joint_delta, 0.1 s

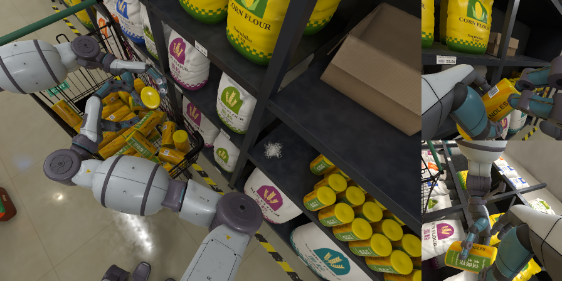R joints 74 10 -89 117 -34 -100 40, 612 180 1110, 84 -33 -44, 55 54 64, 80, tips 21 7 153, 30 108 155, 5 108 155. L joints 81 56 -77 88 145 -48 -31, 698 160 1058, -34 -67 -65, -73 63 -26, 51, tips 21 -19 153, 30 -92 154, 5 -88 155. Torso joints 529. Base. Camera 349 -226 1675, 42 19 -89, 44 -90 2

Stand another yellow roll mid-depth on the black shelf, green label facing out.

R499515511509521523506499t500501500i500500500m500499500 L501500499501499500501485t499479496i500503499m501514495 B500500500
